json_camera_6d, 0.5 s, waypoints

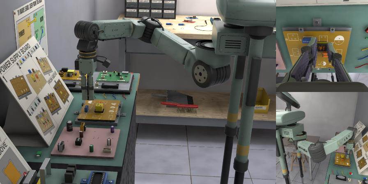R -188 7 1571, -1 93 37, 7 -37 93, 21. Base. Camera 669, 2 -93 -37
{"arm": {"position": [-0.188, 0.007, 1.571], "rotation": [-0.997, -0.039, 0.059, 0.069, -0.366, 0.928], "gripper": 0.021}, "base": [0.000, 0.000, 0.000]}

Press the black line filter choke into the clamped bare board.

{"arm": {"position": [-0.189, 0.013, 1.578], "rotation": [-0.997, -0.040, 0.058, 0.069, -0.370, 0.927], "gripper": 0.012}, "base": [0.000, 0.000, 0.000]}
